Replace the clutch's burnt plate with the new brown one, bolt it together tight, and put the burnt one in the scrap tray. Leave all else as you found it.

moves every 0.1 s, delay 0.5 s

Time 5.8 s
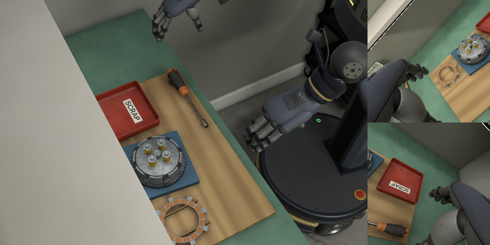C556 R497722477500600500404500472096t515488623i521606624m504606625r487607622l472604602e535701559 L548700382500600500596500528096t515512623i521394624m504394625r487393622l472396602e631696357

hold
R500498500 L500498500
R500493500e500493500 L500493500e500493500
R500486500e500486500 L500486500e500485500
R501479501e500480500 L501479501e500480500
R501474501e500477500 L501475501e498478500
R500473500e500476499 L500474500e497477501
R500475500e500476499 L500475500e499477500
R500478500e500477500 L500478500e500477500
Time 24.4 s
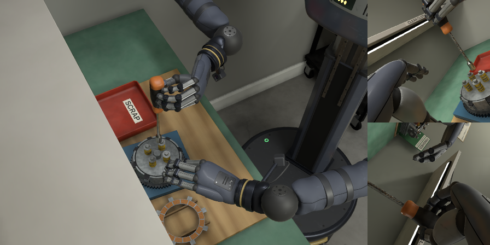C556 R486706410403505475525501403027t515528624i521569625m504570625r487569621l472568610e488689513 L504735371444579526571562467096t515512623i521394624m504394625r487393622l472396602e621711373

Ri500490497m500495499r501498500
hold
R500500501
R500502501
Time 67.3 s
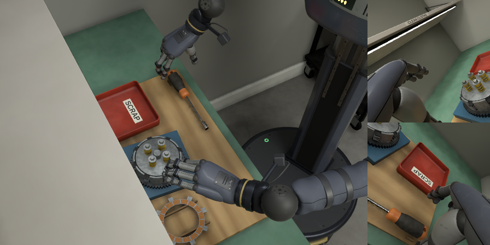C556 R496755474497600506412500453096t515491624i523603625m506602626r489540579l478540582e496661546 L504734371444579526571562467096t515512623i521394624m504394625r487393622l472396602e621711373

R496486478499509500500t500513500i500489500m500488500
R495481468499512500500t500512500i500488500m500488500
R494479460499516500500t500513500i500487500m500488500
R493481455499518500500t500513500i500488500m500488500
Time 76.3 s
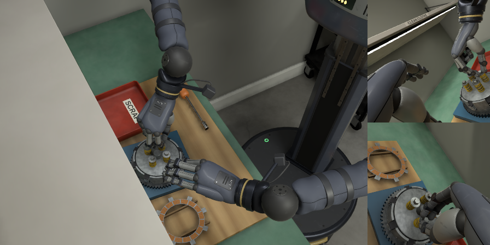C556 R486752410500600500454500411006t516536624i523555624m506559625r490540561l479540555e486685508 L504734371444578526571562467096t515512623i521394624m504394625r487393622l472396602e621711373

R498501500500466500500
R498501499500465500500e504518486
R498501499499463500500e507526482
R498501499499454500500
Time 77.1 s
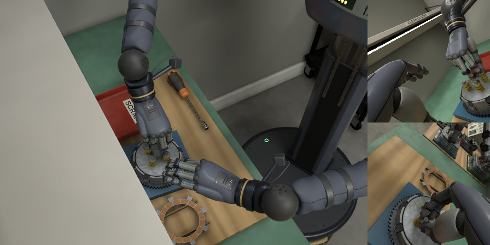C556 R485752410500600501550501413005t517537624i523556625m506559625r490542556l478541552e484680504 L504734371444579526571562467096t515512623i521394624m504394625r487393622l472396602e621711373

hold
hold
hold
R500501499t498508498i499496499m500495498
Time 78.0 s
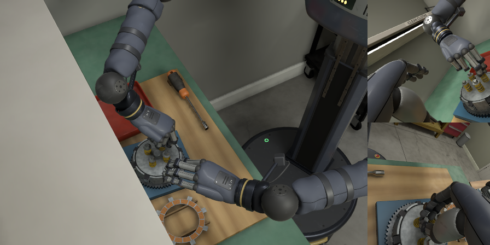C556 R485752410500600501596500471005t516537624i523555625m506559625r490543556l478542551e487686484 L504734371444579526571562467096t515512623i521394624m504394625r487393622l472396602e621711373

R500498501499549500500m500501500
R501499501499542499500t500499500i500503501r500499502l500499501
R501500500499538500500t499499500r500498506l501497503
R501501500500537500500t499498500r500499505l501498506
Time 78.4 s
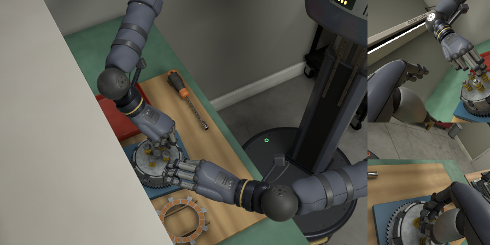C556 R485752410500600501589500455008t516535624i523556625m506560625r490543556l478542551e486686489 L504735371444579526571562467096t515512623i521394624m504394625r487393622l472396602e621711373

R501500499500536500500i500501500r500499503l500499504e505508515
R501500500500536500500i500501500r500499505l500500502e511524512
R500500500500538500500r500499505l500500502e517536509
R499499500500546500500e522544500
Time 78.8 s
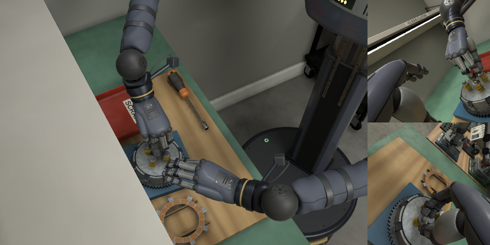C556 R485752410500600501542501409013t516533624i523560625m506563625r490542556l478542551e485683505 L504734371444579526571562467096t515512623i521394624m504394625r487393622l472396602e621711373

R499500500500553500500
R499500499500558501500l501500502
R499500499500560501500
R500501499501562501500e521531451
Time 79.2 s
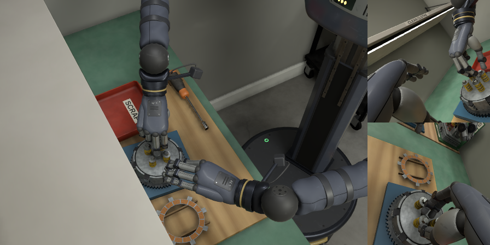C556 R486752410500600501491501400016t515531624i523562625m506563625r490540562l478540556e487687512 L504735371444579526571562467096t515512623i521394624m504394625r487393622l472396602e621712373

R500501500501560500500t500503501i500496500m501496500l500499501
R501501499501548500500i500495500m501495500e518515454
R501503500502532500500t500504500i500495500m500495500
R500502500502507501500t500502500i500499500m500499500
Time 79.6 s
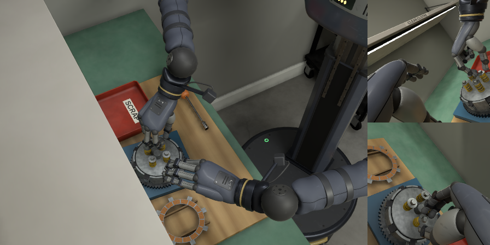C556 R485752410501600500427500432016t515531624i523562625m506563625r490540566l478540558e495703508 L504734371444579526571562467096t515512623i521394624m504394625r487393622l472396602e621711373

R500501501501482500500t501507498i500497499m500497499r500500499l501500499
R500501501501460500500t501508497m500497498r500501498l501501498
R500501501501446500500r500500497l501500497e477477547
R500501500500440500500t500509497i499497499m500496498r500500497
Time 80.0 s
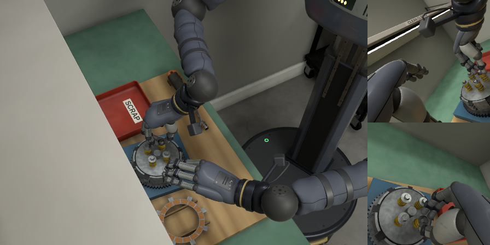C556 R485752410501600498400501507012t515533625i524559626m507560625r490540566l479539560e504714489 L504734371444579526571562467096t515512623i521394624m504394625r487393622l472396602e621711373

R500501500500440499500t500509498i499496499m500495498r500500497l500500498
R500501500500445499500t500510497r500500497l500500498
R500501500500450500500t500511497m499494498r500500497l500500498e482465521
R501501500500454500500t500512496i499495498m499493497l500501498
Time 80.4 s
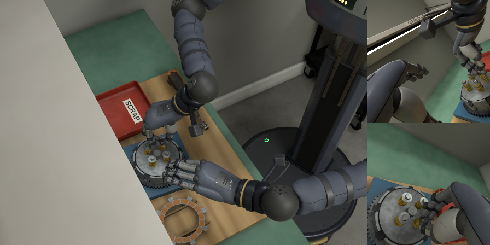C556 R485752410500600500401500490007t516535624i524557625m507558625r490540565l479539559e502712493 L504734371444578526571562467096t515512623i521394624m504394625r487393622l472396602e621711373

R500502501500458499500t500513496i499494498r500501498l501501498
R500502500499461499500
R499502501500462500500r500501498l500501498
R499502500500461500500
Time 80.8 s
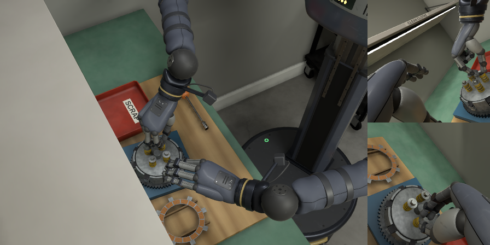C556 R485752410500600501441501419006t516536624i524556625m507558625r490540561l479539556e493700510 L504734371444579526571562467096t515512623i521394624m504394625r487393622l472396602e621711373

R500502500500459500500
R500502500500457500500m500492497r499501499l500501499
R500502500500450500500
R500502500500446499500t500509497i499496498m500494497r500501499
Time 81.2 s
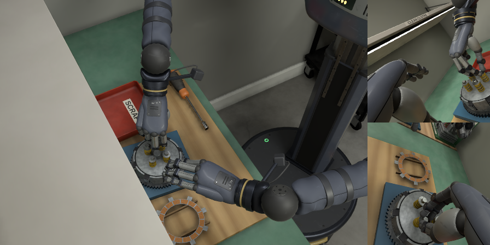C556 R485752410500600500499500400005t516537624i523555625m506558625r490541559l479540553e488689512 L504734371444579526571562467096t515512623i521394624m504394625r487393622l472396602e621711373

R500502500500453499500t500503499i500499499m500498499r501500500l500499500
R500501500501469500500t500499500i500501500m500501500r501499501
R500500500501495500500t500498500i500502500m500503500r500499501
R500499501500519500500t499496500i500504500m500504500e497498520
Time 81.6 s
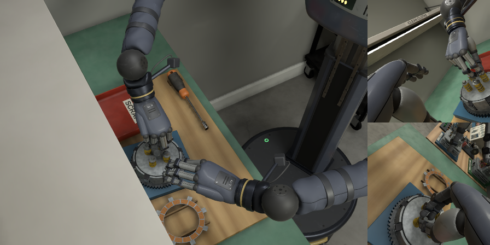C556 R485752410499600500555500416004t516537624i524555625m506558626r490541557l478541552e487690503 L504734371444579526571562467096t515512623i521394624m504394625r487393622l472396602e621711373

R500499501500541500500t499496500i500505500m500504500
R500499501500553500500
R501499500499552500500i500503501r500500502l500500503
R501498499499546500500t499499500l500499503
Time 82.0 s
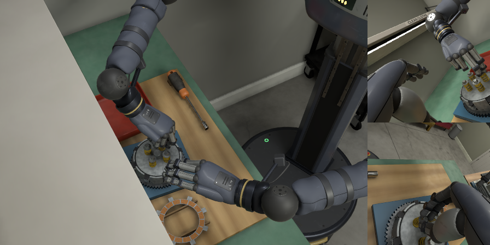C556 R485752410500600500594500465005t517537624i524556625m506558626r491541557l478541552e488691486 L504735371444579526571562467096t515512623i521394624m504394625r487393622l472396602e621711373

R502499499500542500500r500500504e502498525
R501499499500541500500r500499504l501498503e508511519
R501500499499540500500l501499503e516527514
R501500500499542500500r500500502l501499503e525541507
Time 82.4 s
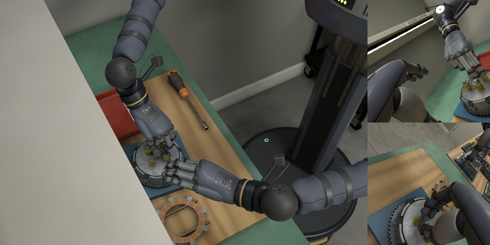C556 R485752410500600501566501424014t516533624i524561625m506563626r490541557l478541552e487690500 L504734371444579526571562467096t515512623i521394624m504394625r487393622l472396602e621711373

R500500500500548500500r500500502e530547497
R498501500501554500500r500500502l500500502
R499501500501559500500r500500502
R499500499501561501500
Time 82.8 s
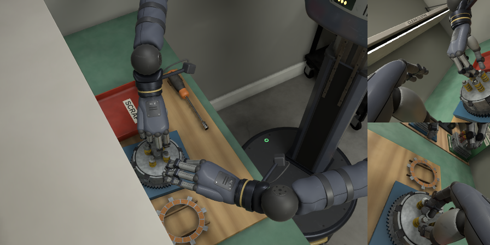C556 R485752410500600501508501400016t516532624i524562626m506563626r490540562l478539555e489691511 L504735371444579526571562467096t515512623i521394624m504394625r487393622l472396602e621712373

R500500499501561501500
R500500500501559500500t500503501i500495500m500495500
R501502500501549500500i500494500m500494500
R502503500502533500500t500504500i500494500m500494500
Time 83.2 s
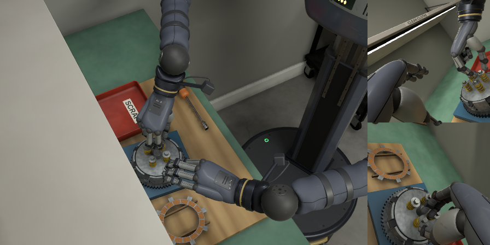C556 R485752410501600500443500418016t515532624i524562626m506563626r491540564l479538558e500708511 L504734371444579526571562467096t515512623i521394624m504394625r487393622l472396602e621711373

R501502500502507500500t500503499i500499499m500499499e501499492
R500502500501482500500t501506498i499499499m500499498r500500499l500501499
R500502501500460500500t501507498i499499499m500498498r500500497l501501498
R500501501500446500500t501510497i499496499m500495498l501501497
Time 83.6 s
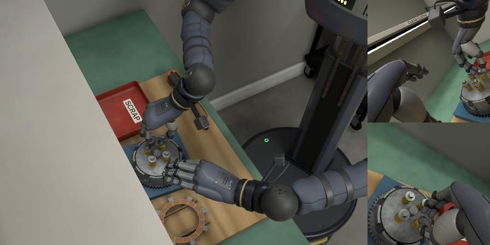C556 R485752410500600499400500491015t515532624i524562626m506562626r491540566l478539559e512721492 L504734371444579526571562467096t515512623i521394624m504394625r487393622l472396602e621711373

R500501501500440500500t500511497i499495499r500500497e470473552
R500501500500439500500m500494498r500500497l500500498
R500501500500442500500t500512496i499495498m500493497l500500498
R500502500500446500500t500513496i499495498r500500497l500500498e474463523
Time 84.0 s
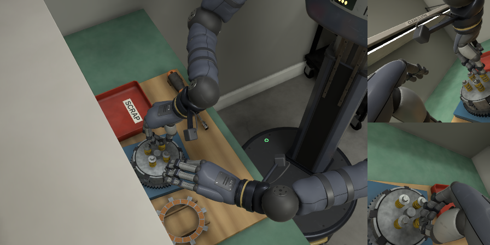C556 R485752409500600500400500507008t515534624i524557625m506558625r491540565l478539559e514722487 L504734371444578526571562467096t515512623i521394624m504394625r487393622l472396602e621711373

R500502500500451499500t500514495i499494498m499492497l500501498
R500501501500455499500
R499501501500457500500r499501498l500501498
R499502500500456500500
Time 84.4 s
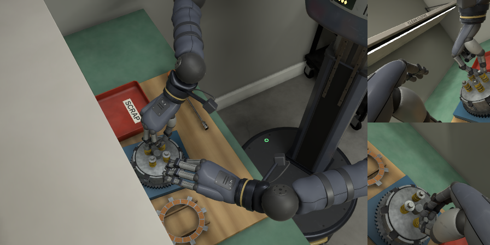C556 R485752410500600500427500432006t516536624i523555625m506559625r491540562l479540556e503712507 L504734371444579526571562467096t515512623i521394624m504394625r487393622l472396602e621712373

R499502500500455500500
R499502500500454500500r500501499l500501499
R499502500500448500500
R499502500500444499500
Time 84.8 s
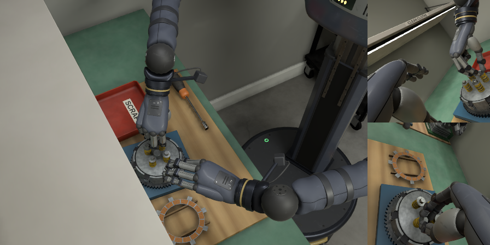C556 R485752410500600500491500400005t516537624i523555625m506559626r491540559l479541553e493699513 L504734371444579526571562467096t515512623i521394624m504394625r487393622l472396602e621712373

R499502500500452499500m500492496r500501499
R500502500500465500500
R500501500500480500500
hold
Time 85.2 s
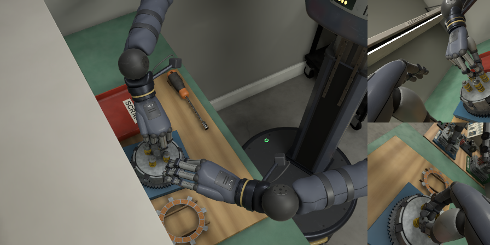C556 R485752410499600500552500415005t516537624i523555625m506558626r490541557l478541552e491697504 L504734371444579526571562467096t515512623i521394624m504394625r487393622l472396602e621712373

hold
hold
Rt499506498i500497499m500496498
R500500500501502501500t501500500i500501500m500499500
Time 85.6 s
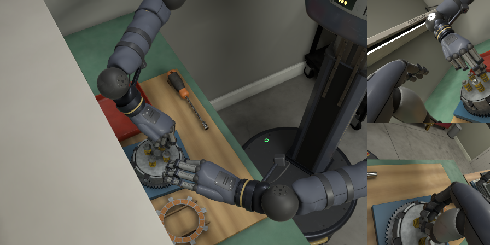C556 R485752410500600500594500465005t517537624i523555625m506558626r490542556l478542551e491696486 L504734371444579526571562467096t515512623i521394624m504394625r487393622l472396602e621712373

R500499500500511500500t500499500i500502500m500502500
R500499500500524500500t500497500i500503500m500503500
R500499500500540500500t500496500i500504500m500505500
R500499500500552500500i500504500e500501550
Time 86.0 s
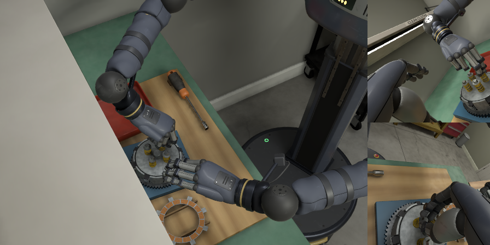C556 R485752410500600500596499471005t517537624i523555625m506558626r490542556l478542551e491696484 L504734371444579526571562467096t515512623i521394624m504394625r487393622l472396602e621712373

R500499501499555500500t500499500i500503500
R501499500499552500500i500503500r500499502l500499501e504500540
R502500499499549500500t499499500r500497503l501498505e513516528
R502500498499548500500m500499499r500499506l500499503e525534517
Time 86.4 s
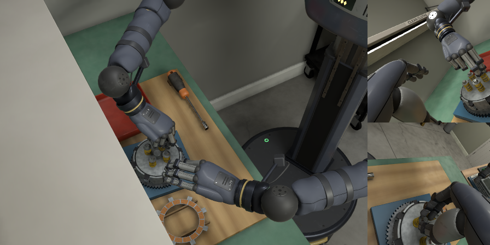C556 R485752409500600501586500449010t517534624i523557625m506561626r490542556l478542551e491696489 L504735371444579526571562467096t515512623i521394624m504394625r487393622l472396602e621712373

R501500499500549500500t499499500r500499504l501498504e533543506
R500500500500552500500r500500503l501498503
R499500501500555500500m501500500r500500502
R499500500501557500500r500500502l500500502
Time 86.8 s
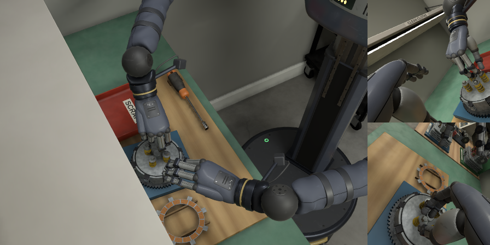C556 R485752410500600500526501403015t517532624i523561625m506564626r490541557l478541552e491697508 L504734371444579526571562467096t515512623i521394624m504394625r487393622l472396602e621711373

R500500499501560500500r500500502
R501500499501561500500r500500502l500500501
R501501499501561500500t499501500i500499500m500498500r500500502l500500501
R502502500502551500500t499504500i500497500m500495500
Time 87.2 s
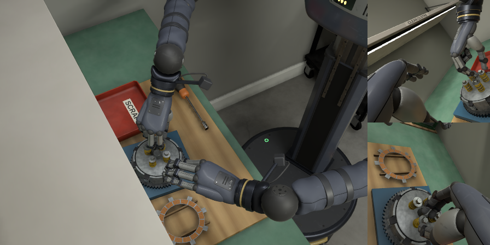C556 R485752410500600500455500411016t516531624i523562625m506562625r490540562l479539557e503712512 L504734371444579526571562467096t515512623i521394624m504394625r487393622l472396602e621712373

R502503500502537500500
R501502500502512500500t500504500i500497500m500495500
R501501500501487500500t500499500i500497500m499500500
R500501500500464500500i500497500
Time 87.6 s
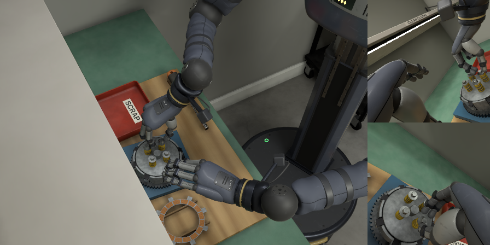C556 R485751410501600498403500476016t516531624i523562625m507563625r490540565l479539559e516724497 L504734371444579526571562467096t515512623i521394624m504394625r487393622l472396602e621712373

R500502500500448500500t501505499i500500499m500497499e474489550
R500501501500440500500t501510497i500498499m500495498r500500498l501501498
R501501501500439500500t500508498i500500499m500496499r500500497
R501501500500440500500t499507498l501500497
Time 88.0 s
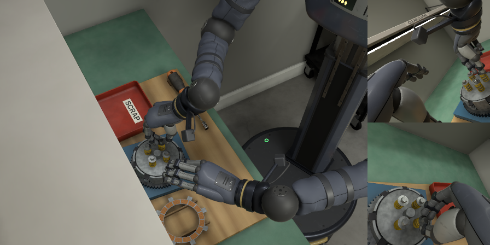C556 R485752409500600500401500514009t514534624i523559625m507558626r490540566l478539559e524727482 L504734371444578526571562467096t515512623i521394624m504394625r487393622l472396602e621712373

R500501500500442499500t499507498i500499500m500495498r500500497l500500498
R500501500500446499500t499508498r500500497l500500498
R500501500499450499500t499509497i499498500m500494497r500500497l500500498
R500501500500453499500t499510496i499497499m500493497l500501498
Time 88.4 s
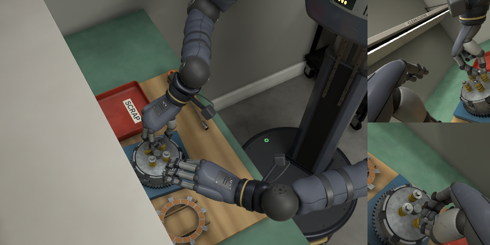C556 R485752410500600500418500443006t517536624i523557624m506558625r490540565l479539558e514723500 L504734371444578526571562467096t515512623i521394624m504394625r487393622l472396602e621712373

R500501500500453499500t499512496m500492497r500501498l500501498
R500501500500452500500
R500502500500448500500i499496499r500501498l500501498
R501502500500443500500
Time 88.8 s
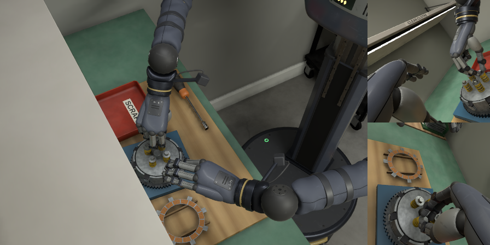C556 R485752410499600501485501401005t517537624i523557624m506558625r490540561l479540555e501710512 L504734371444579526571562467096t515512623i521394624m504394625r487393622l472396602e621712373

R501501500500447499500t499506498i500498499m500496498
R501501500501459499500t500500499i500501500m500500499r500500501l500499501
R501500500t500498500i500502500m500502500
R501499501500505500500t500497500i500503500m500503500
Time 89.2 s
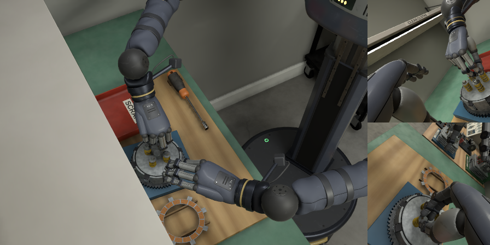C556 R485752410499600500552500415005t518538624i523557624m506558626r491541559l479541553e495703505 L504734371444579526571562467096t515512623i521394624m504394625r487393622l472396602e621712373

R501498501500529501500i500504500m500504500
R500499501500548501500t500499500i500501500e501507547
R500499501500556500500t499499500i500501500m500503500r500500502l500500501
R500499501500557500500t499498500i500501500l500500502e509508546
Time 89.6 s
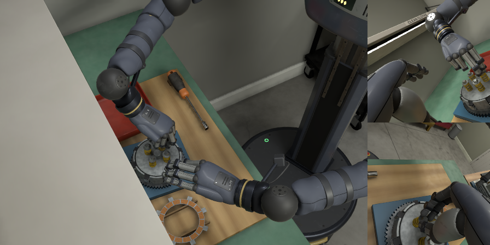C556 R485752409501600500594499465006t518537623i523557624m506558625r491541558l478541553e493700486 L504735371444579526571562467096t515512623i521394624m504394625r487393622l472396602e621712373

R501499499499555500500t498497501i500502501m500501500l500500503e522525532
R501499498499554500500r500500502l500500503e533537518
R500500499500554500500i501501501e534536507
R499500500500556501500r499500502l500500502
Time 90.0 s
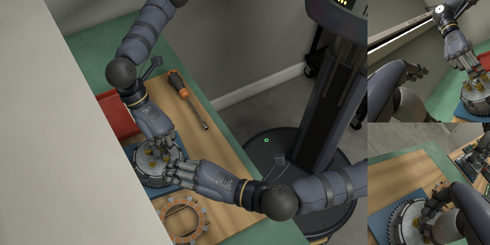C556 R485752410500600501567501426012t518534624i523560624m506562625r491541559l478540553e494702496 L504734371444579526571562467096t515512623i521394624m504394625r487393622l472396602e621712373

R500500500500558501500t499500500i500501500r499500502
R500500500500559501500
R500500499501561501500r500500502l501500501
R500500499501562500500r500500502
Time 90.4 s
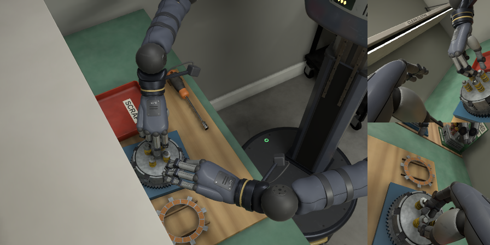C556 R485751410501600500493500400016t516531624i523562625m506563625r491541562l478540556e502711510 L504734371444579526571562467096t515512623i521394624m504394625r487393622l472396602e621712373

R500500499501560500500t500504500i500497500m500497500r500500502l501499501
R501501500501549500500t500506500i500496500m500495500
R502502500502535501500i500495500m500495500l500499501
R501502500502510501500t500501500i500495500m500495500
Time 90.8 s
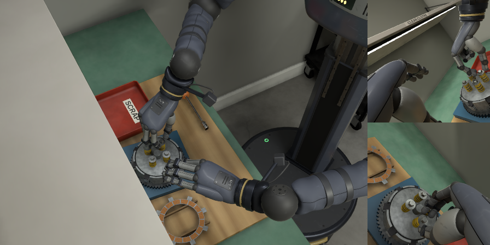C556 R485752410501600499421500438017t515531625i523563625m506563625r490541564l478540558e515724504 L504734371444579526571562467096t515512623i521394624m504394625r487393622l472396602e621711373

R500501500501485500500t501504498i500499499m500499499
R499502500500462499500t502509497i500498499m500497498r500500498l500500498e481498538
R499502500500446500500t502514495i499496498m500495497r500500497l501500497
R500501500500440500500t501514495
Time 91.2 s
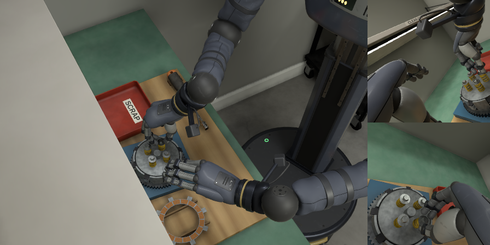C556 R485752410500600499401501512011t515534625i523560625m506560625r490540566l479539559e529730483 L504734371444579526571562467096t515512623i521394624m504394625r487393622l472396602e621711373

R500501500500439500500t501514495r500500497l501501497
R500501499500439500500r500500497
R500501499500440500500m500494497l501501498
R500501499500443499500r500500497l500500498
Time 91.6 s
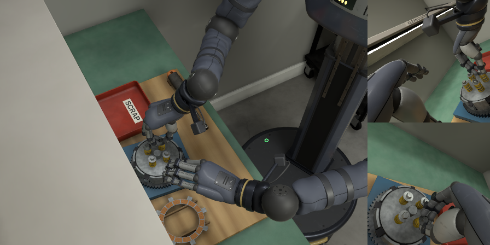C556 R485752410500600500402500482007t515535624i523557625m506558625r490540565l478539559e527730487 L504734371444578526571562467096t515512623i521394624m504394625r487393622l472396602e621711373

R500501499500446499500
R501501499499446500500t501513496r500501497l500500498e469467490
R501501499499445500500e472470479
R500501500500444500500
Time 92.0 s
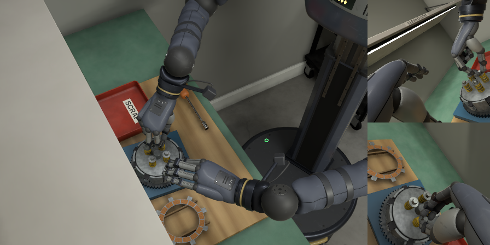C556 R485752410500600501451500413006t516537624i523557624m506558625r490540561l479540555e513722507 L504734371444579526571562467096t515512623i521394624m504394625r487393622l472396602e621712373

R501501500500441500500i499496499r500501498l500501499
R501501499500444499500
R501501499500456499500
R501501500500470500500t501512496r499502499l500501499
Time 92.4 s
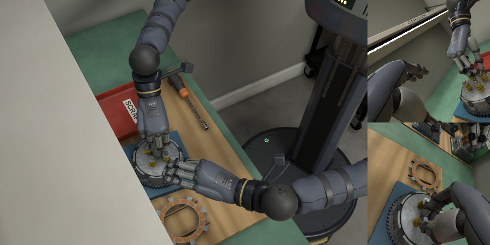C556 R485752410499600500529500404006t516537624i523557624m506559625r490541558l479540553e499708509 L504734371444579526571562467096t515512623i521394624m504394625r487393622l472396602e621711373

R502501500500485500500
hold
hold
R500500500
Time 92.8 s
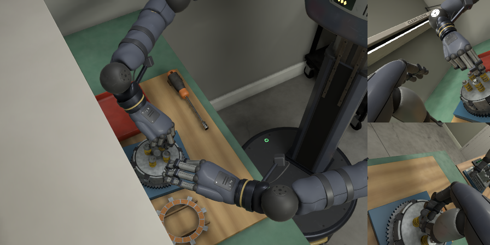C556 R485752410500600500589500454005t516537624i523557625m506559625r490542556l478541552e494701491 L504735371444579526571562467096t515512623i521394624m504394625r487393622l472396602e621712373

hold
hold
hold
Rt501511496
R501500500t500505498i500498499m500497498
